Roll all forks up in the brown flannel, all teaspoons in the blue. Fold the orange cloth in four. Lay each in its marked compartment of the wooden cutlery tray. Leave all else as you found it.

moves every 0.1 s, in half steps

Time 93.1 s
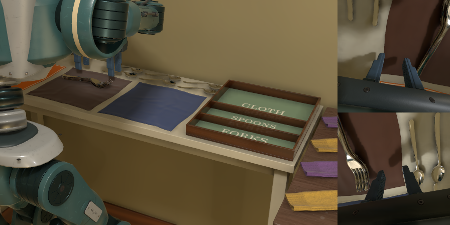C528 R455672653500600500544500590035e487602586 L427672668500600501455501410037e358613637

R499518497 L501518498
R499518497 L501518498
R497518497 L500520500
R499518497 L500518500
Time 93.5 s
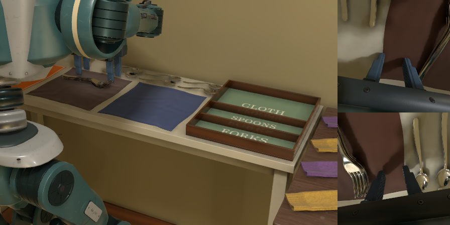C528 R455676652500600500544500590035e486604586 L427676668500600500455500410037e358614636

R500514500 L500512500
R500508500 L500506500
L500504500
L500504500499500502497
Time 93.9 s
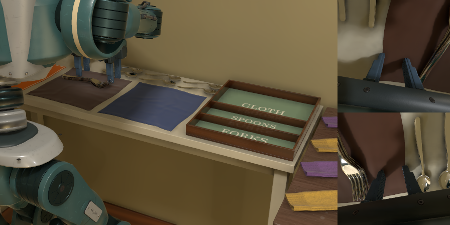C528 R455678652500600500544500590035e485605586 L427677668500600501455501410037e358615636

hold
hold
hold
hold
R500502500500500500497 L498504499498500499497
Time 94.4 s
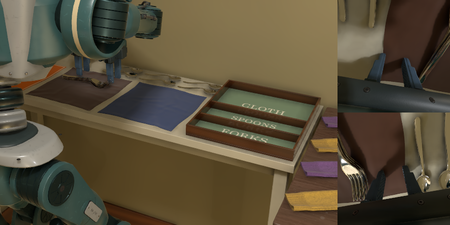C528 R455678652500600500544500590035e486605586 L427677668500600501455500411031e359615636

L498504499498500499496
hold
R500502500500500500497
hold
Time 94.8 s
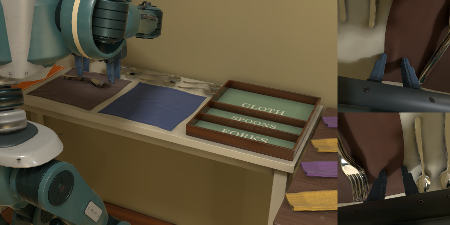C528 R455678652500600500544500590030e486605586 L427677668500600500455500411030e359615636

hold
R501502498498500499497 L497504497499500502497
R499502497 L497504497499500502508
R497502497500500500497 L497504497500500500497
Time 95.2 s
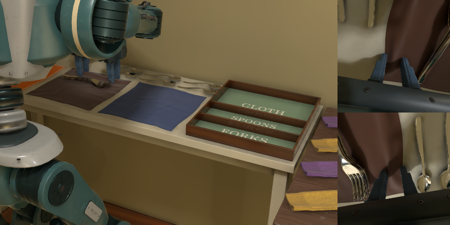C528 R455678652500600500544500590024e486605586 L427677667500600500455500411028e359615636

R498502495 L496502494
R498502495500500500496 L496502494497500501492
R498502495e504494502 L496504494
R498502495499500502496 L496504494500498500496
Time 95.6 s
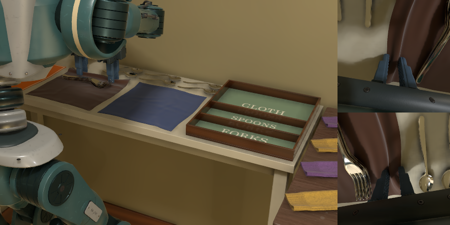C528 R454678651500600500544499590016e487605585 L426677666500600500455500410016e358615636

R498502495 L496502494
R496502494498500499496 L496502494500500500496
R496502494 L496502494
R498502495500500500497 L495502496499500502497
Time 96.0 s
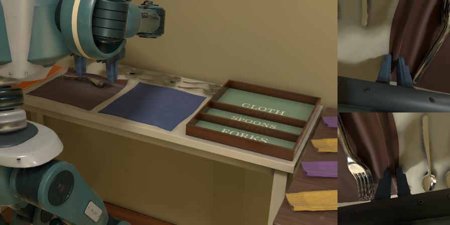C528 R454678650500600500544500590009e488605585 L425677665500600500456501410009e356615635

R500502496 L497502497
R500502496 L499502497500500500497
hold
hold
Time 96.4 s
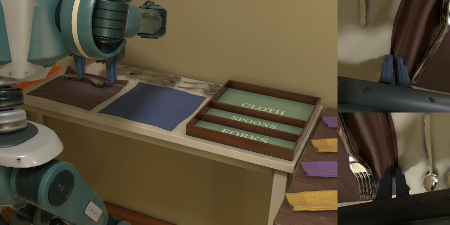C528 R453678649500600500544500590008e489605585 L425677665500600500456501410006e356615635

R500502500500500500497
hold
L498502499
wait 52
R499498497 L498498499
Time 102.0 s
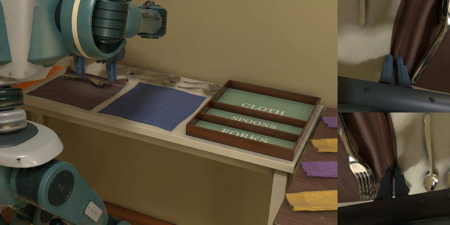C528 R453678649500600500544500590006e489605585 L425677664500600500456501410006e356615635

R499494497501500498500 L498494499
R499488497503500497500 L499488497503500497500
R500482496505500498500 L499482497506500496500
R498478495508500497500 L498480495508500497500
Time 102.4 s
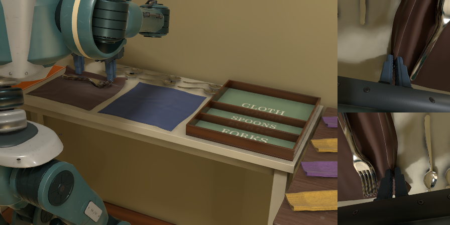C528 R453675648501600503544497590006e491604585 L425675664502600503456503410006e353615635

R498478495508500497500 L497478492508500497500
R496480494509500495500 L495480491508500497500
R495482491509500495500 L495482491510500496500
R495484487511500494500 L495484487511500494500
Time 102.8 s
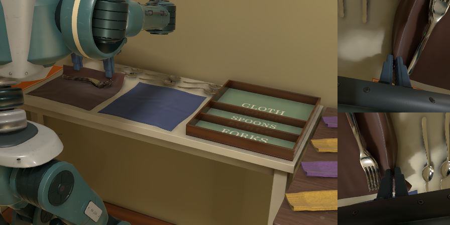C528 R452671647505599509544490589006e495601584 L424671662505599510456511411006e349614635

R493482484514500493500 L492484484513500495500
R491482481516500493500 L491484481514500493500
R489486478516500493500 L489486480516500492500
R489490478515500491500 L489490480516500492500
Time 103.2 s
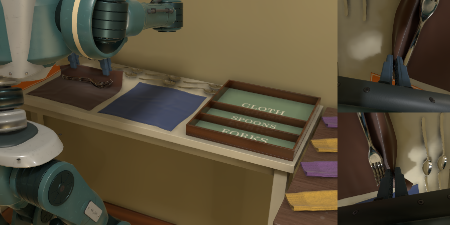C528 R450667642510597521543477587006e500599582 L422667658510597521457523413006e342613633

R491492481515500491500e507488499 L489494478516500492500e469494492
R491498481516500492500e507490499 L491498481516500493500
R491500481516500493500 L491500481514500493500
R491502481514500493500 L491504481514500493500
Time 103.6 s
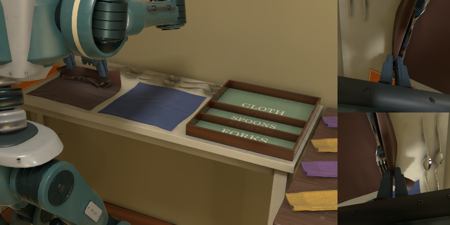C528 R448666638516593533542464583006e502597582 L420666654516593532459536416006e336612631

R491504481514500493500 L491504481514500493500
R491506481514500493500 L490504483514500493500
R492506484511500494500 L492506484513500495500
R491508485511498494500 L493508486513500495500
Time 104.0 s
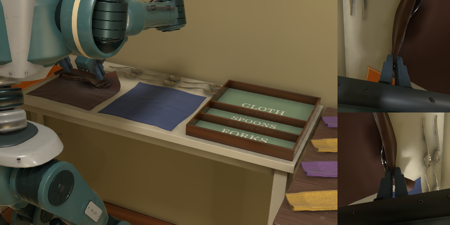C528 R446667634521588542539453579006e501599582 L418667650520588542461547421006e331614628

R495508487511500494500 L494510489511500494500
R494512489513500495500 L494512489511500494500
R495514491513500495500 L496514490513500495500
R495516491511500494500 L495516491511500494500
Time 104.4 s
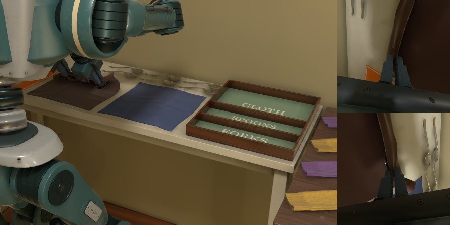C528 R445670632525583550537444574006e499601582 L416670647524583550463556426006e328616625

R497516492509500495500 L496516494509500495500
R496512494508500497500 L498512495508500497500
R500508496505500498500 L500508496505500498500
hold
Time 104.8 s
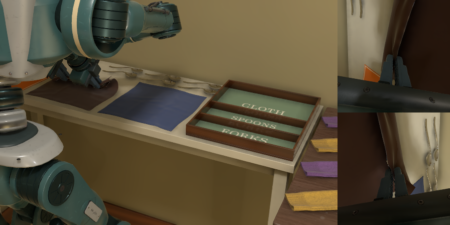C528 R444672631527579555535439571006e498603582 L416673646527579555465561429006e327618623

R500502500 L500502500
hold
hold
hold
hold
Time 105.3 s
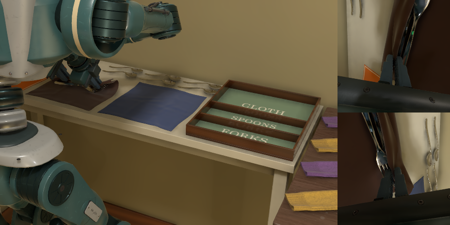C528 R444673631527579555535439571006e498604582 L416673646527579555465561429006e327618623

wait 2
R502500501 L502500501 B499499501
R504500500500502500500 L504500502500502500500 B499498504
R506500500 L507500503500504500500 B499497507
R508500501500504500500 L510500506500504500500 B499496510
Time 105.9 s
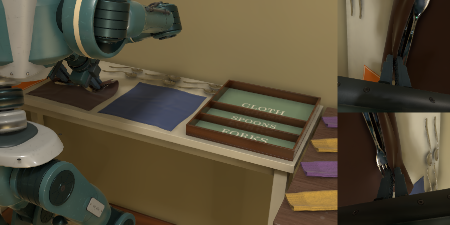C528 R444673630527579555535439571006e498604582 L416673646527579555465561429006e327618622

R510500502500506500500 L512500507500504500500 B498495512
R512500503500506500500e502496501 L514500508501506498500 B498494514
R512500503500506500500e502496501 L516500509501506498500 B497494516
R514500503500506500500e504496500 L518500509500508500500 B497493518
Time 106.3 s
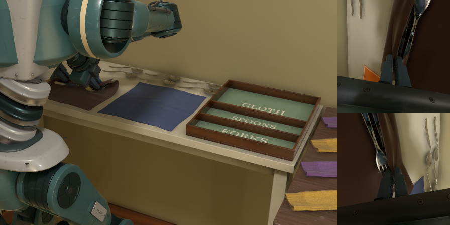C528 R444673630527579555535439571006e498603584 L416673646527579555465562429006e326618617

R514500503500508500500 L520500510500508500500 B497492520
R516500502500508500500 L521500511500508500500 B497491521
R518500503500508500500 L521500513500508500500 B497491522
R518500503500508500500 L521500513500508500500 B497491523
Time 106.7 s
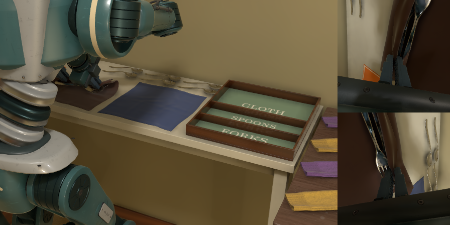C528 R444673631527579555535439571006e498603586 L415673646527579555465561429006e326618610

R518500503500510500500 L523500512500510500500 B497490523
R518500503500510500500 L523500512500510500500 B497490523
R516500502500508500500 L521500511500508500500 B497491522
R516500504501508498500 L519500512500508500500 B497492521
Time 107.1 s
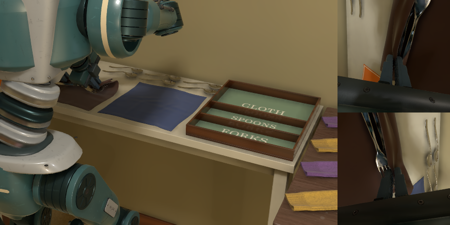C528 R444673630527579555535439571006e499603589 L415673646527579555465561429006e327618603

R516500504501508498500 L519500512500508500500 B497492520
R514500503500506500500 L520500510502506501500 B497492519
R512500503500506500500 L519500508500506500500 B497493517
R512500503500506500500 L514500508500506500500 B498494515
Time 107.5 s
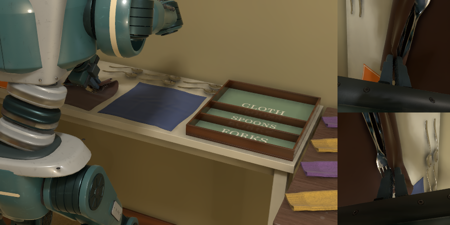C528 R443673631527579556534438571006e498604591 L415673646527579555466561429006e328619598

R510500502500506500500 L510500508500506500500 B498494513
R508500501 L510500506 B498495511
R506500500500502500500 L509500504500502500500 B499497509
R504500502500502500500 B499498506
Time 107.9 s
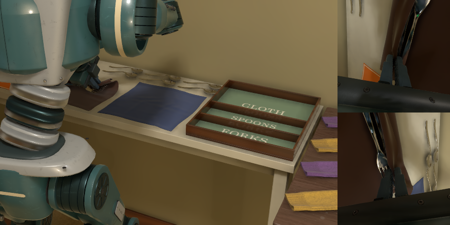C528 R443673631527579556534438571006e499604592 L415673646526579556466561429006e328619594

L501500503
hold
hold
hold
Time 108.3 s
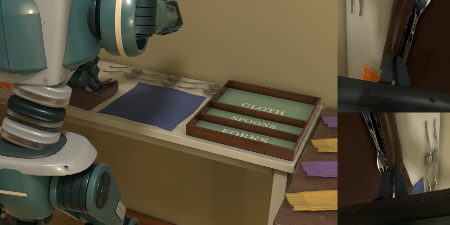C528 R443673631527579556534438571006e499604592 L415673646526579556466561429006e329619594

L500500500
hold
hold
R499498497503500499500 L499498497503500499500
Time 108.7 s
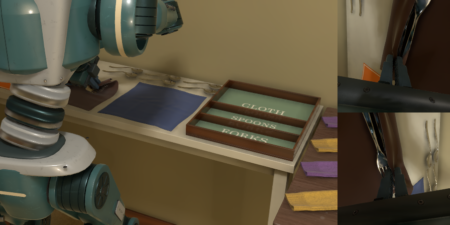C528 R443673631527578556534438571006e499604592 L415673646526579556466562429006e329619594

R498496495505500498500 L498496495505502498500
R497494492506500496500 L497494492506502496500
R497494490508502497500 L497494490509500495500
R497496490508502497500 L497496490509500495500
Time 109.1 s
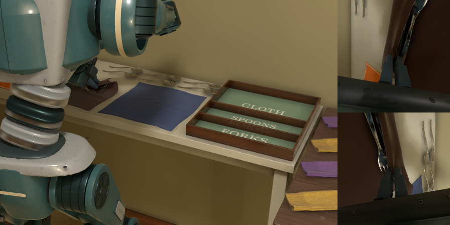C528 R443672629529575560533433567006e497604592 L414672644529575560468567433006e326619592

R496500490506500496500 L496500490506500496500
R494502489505500498500 L494502489505500498500
R492502488505500498500 L494502489505500498500
R496502490505500498500 L496502490505500498500
